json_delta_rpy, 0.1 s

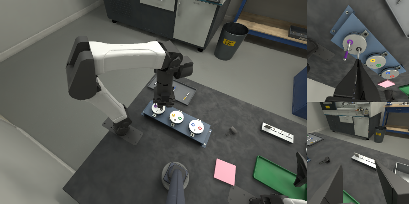R 283 -368 128, 80 53 -27, 58 -80 14, 75. L 222 180 111, -22 -13 -97, 54 -84 -1, 4. Camera -99 36 633, 48 28 -83, 51 -86 0

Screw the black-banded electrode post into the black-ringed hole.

{"left": {"grip": 0.25}}
